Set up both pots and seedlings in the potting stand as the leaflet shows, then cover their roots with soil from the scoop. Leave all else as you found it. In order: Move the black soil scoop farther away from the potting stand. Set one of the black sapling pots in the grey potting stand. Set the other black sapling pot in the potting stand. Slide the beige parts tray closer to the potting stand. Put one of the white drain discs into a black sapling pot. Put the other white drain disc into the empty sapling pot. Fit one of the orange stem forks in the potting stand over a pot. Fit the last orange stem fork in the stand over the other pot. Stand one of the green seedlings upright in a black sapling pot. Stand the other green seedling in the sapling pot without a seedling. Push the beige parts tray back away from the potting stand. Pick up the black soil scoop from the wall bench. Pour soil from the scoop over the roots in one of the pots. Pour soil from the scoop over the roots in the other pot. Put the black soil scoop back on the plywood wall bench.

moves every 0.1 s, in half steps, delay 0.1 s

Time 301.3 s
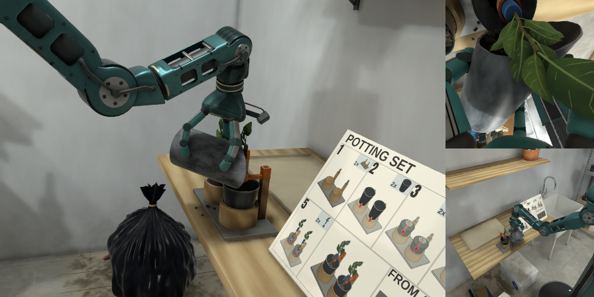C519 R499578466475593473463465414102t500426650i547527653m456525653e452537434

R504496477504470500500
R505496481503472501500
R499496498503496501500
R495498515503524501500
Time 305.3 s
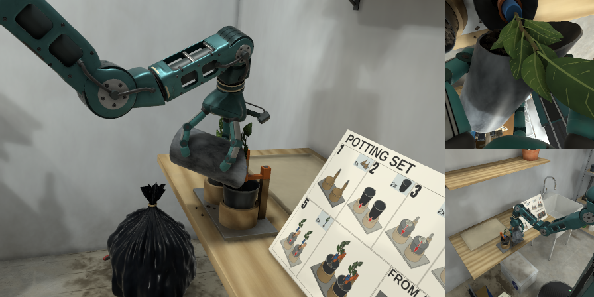C519 R499578465476594476467468411102t500426650i547527653m456525653e452538432

hold
hold
hold
hold
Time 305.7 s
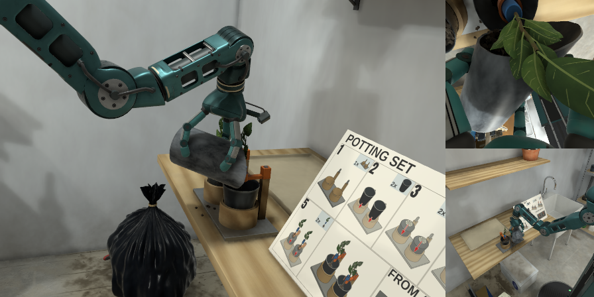C519 R499578465476594476467468411102t500426650i547527653m456525653e452538432

hold
hold
hold
hold
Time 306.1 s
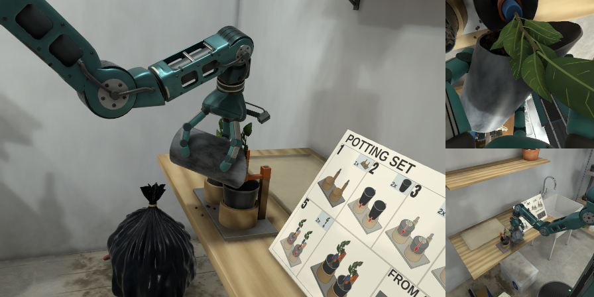C519 R499578465476594476467468411102t500426650i547527653m456525653e452538432

hold
hold
hold
hold
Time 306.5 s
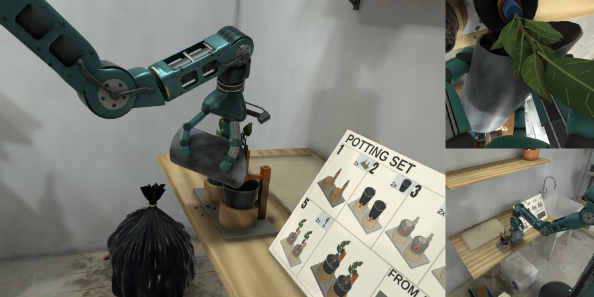C519 R499578465476594476467468411102t500426650i547527653m456525653e452538432

hold
hold
hold
hold
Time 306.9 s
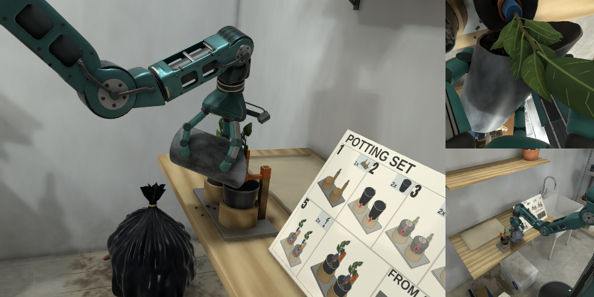C519 R499578465476594476467468411102t500426650i547527653m456525653e452538432

hold
hold
hold
hold
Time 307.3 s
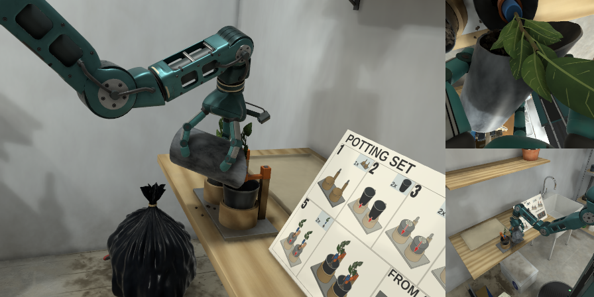C519 R499578465476594476467468411102t500426650i547527653m456525653e452538432

hold
hold
hold
hold
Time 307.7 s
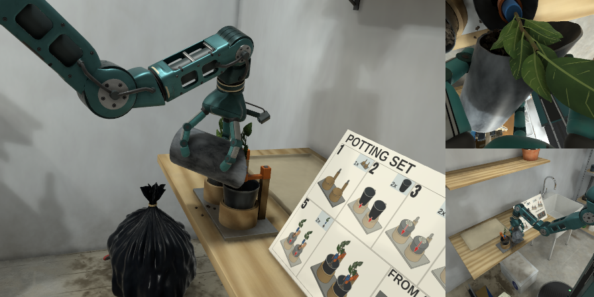C519 R499578465476594476467468411102t500426650i547527653m456525653e452538432

hold
hold
hold
hold
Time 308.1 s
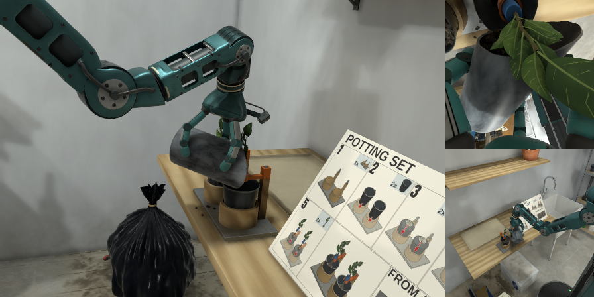C519 R499578465476594476467468411102t500426650i547527653m456525653e452538432

hold
hold
hold
hold
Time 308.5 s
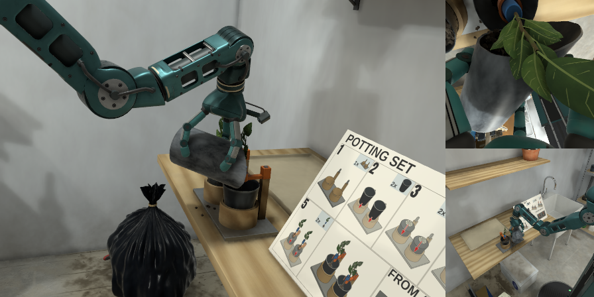C519 R499578465476594476467468411102t500426650i547527653m456525653e452538432

hold
hold
hold
hold
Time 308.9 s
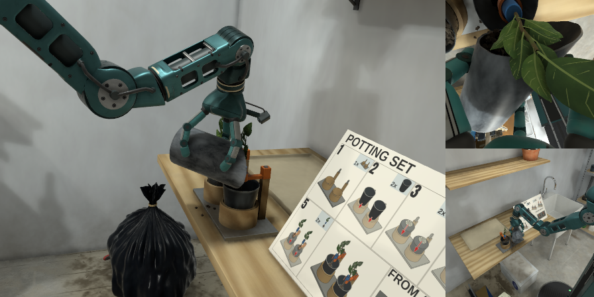C519 R499578465476594476467468411102t500426650i547527653m456525653e452538432

hold
hold
hold
hold
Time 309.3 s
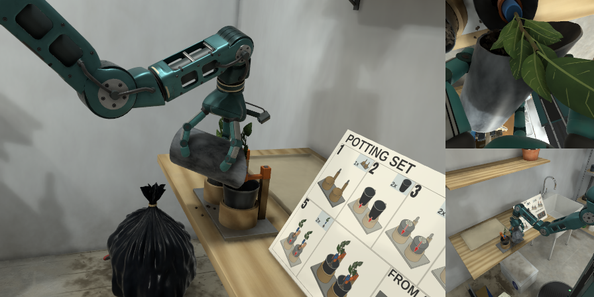C519 R499578465476594476467468411102t500426650i547527653m456525653e452538432

hold
R502496488503484501500
R505496481503474501500
R501496493503496501500
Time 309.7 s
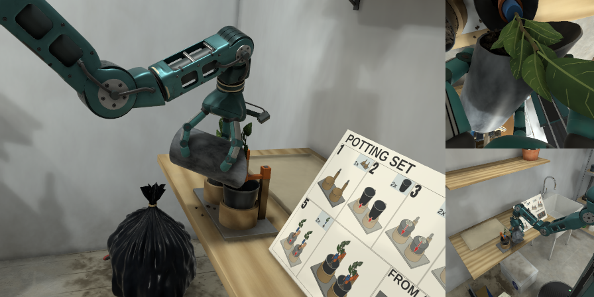C519 R500578464477594475471469410102t500426650i547527653m456525653e452538432

R498496512503524501500
R496496523503536501500
R498496520501532502500
R500496504503506501500
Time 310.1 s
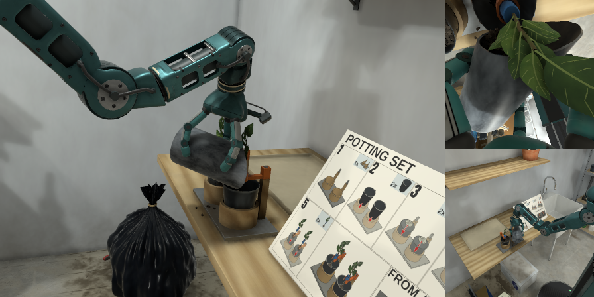C519 R500578465474594478462470413102t500426650i547527653m456525653e452538432

R501496487503478501500
R503496475503466501500
R505496476503468501500
R501496493503494501500
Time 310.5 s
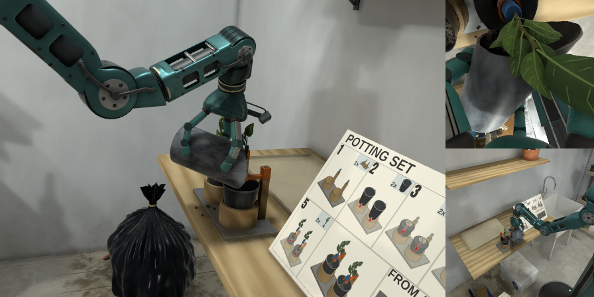C519 R500578464476594477470470409102t500426650i547527653m456525653e453538431

R495496515503522501500
R495496524503536501500
R496496521503534501500
R500496504503508501500
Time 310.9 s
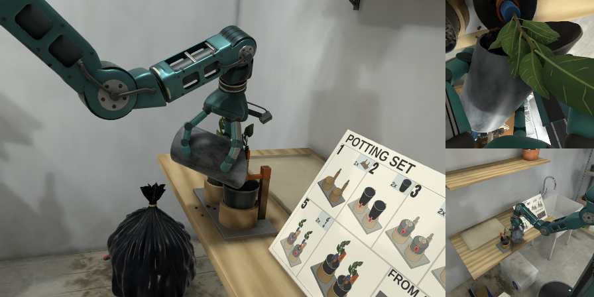C519 R500578465473594480462471412102t500426650i547527653m456525653e453538431

R501496487503478501500
R505496476503464501500
R504496479503468501500
R500496496503496501500
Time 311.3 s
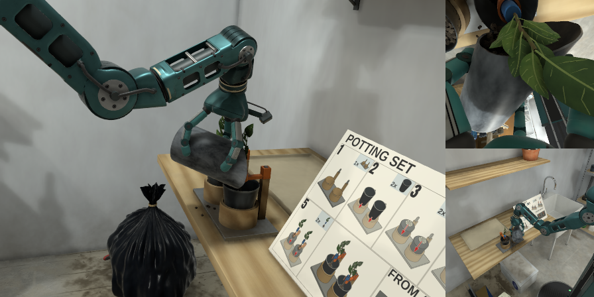C519 R500578464475594479470472409102t500426650i547527653m456525653e453538431

R496498512503524501500
R494498522503536501500
R496496521503532501500
R500496504503506501500
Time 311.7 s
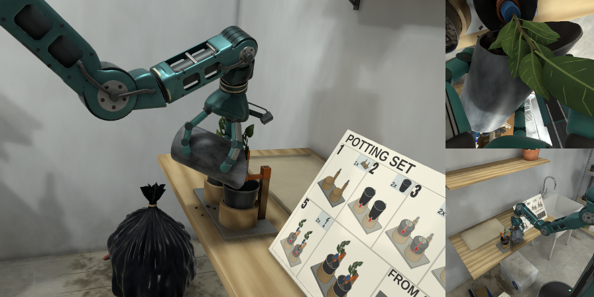C519 R500578465473595483461473412102t500426650i547527653m456525653e453538431

R503496486502478499500
R504496477503466501500
R504496479503468501500
R502496495503494501500
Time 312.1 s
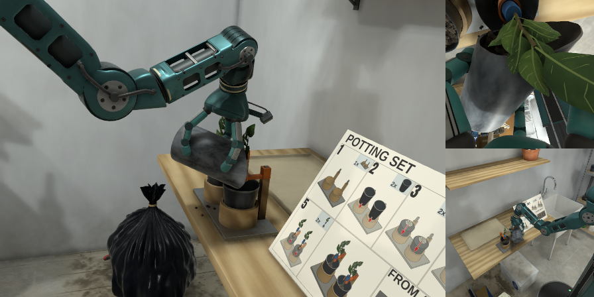C519 R500577464474595481469473409102t500426650i547527653m456525653e453538430

R496496512503522501500
R494496522503536501500
R496498521503534501500
R498496505503508501500
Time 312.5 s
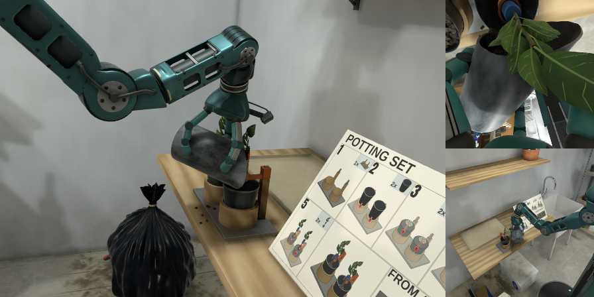C519 R500577465472595485461474412102t500426650i547527653m456525653e453538430

R500496485503480501500
R505496476503466501500
R506496478503468501500
R502496495503494501500
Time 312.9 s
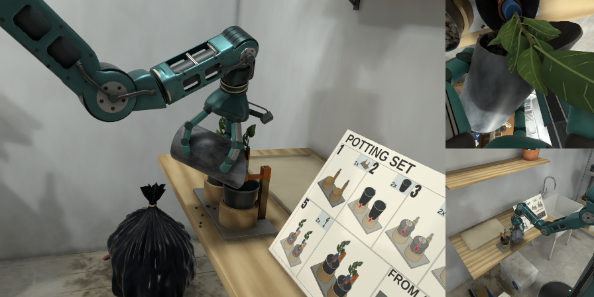C519 R500577464473595483468475409102t500426650i547527653m456525653e453538429

R495498513503522501500
R494498522503536501500
R496496521503534501500
R500496504503508501500
